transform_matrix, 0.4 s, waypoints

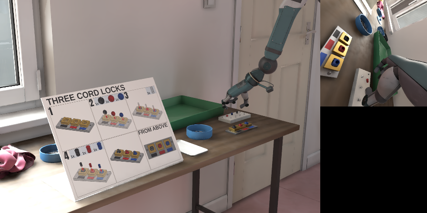R 571 -74 59, 13 -37 -92, 94 34 0, 33, tips 16 14 110, 16 81 115, 6 44 74. Base. Camera 551 1752 563, 18 -95 -27, -98 -18 0
matrix: -0.314 0.940 0.131 0.571 0.866 0.341 -0.366 -0.074 -0.389 -0.002 -0.921 0.059; gripper: 0.033; thumb: 0.016 0.014 0.110; index: 0.016 0.081 0.115; middle: 0.006 0.044 0.074
base: 0.000 0.000 0.000

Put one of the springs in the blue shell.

gripper: 0.010; thumb: 0.018 0.031 0.106; index: 0.017 0.065 0.108; middle: 0.006 0.043 0.074
base: 0.000 0.000 -0.001
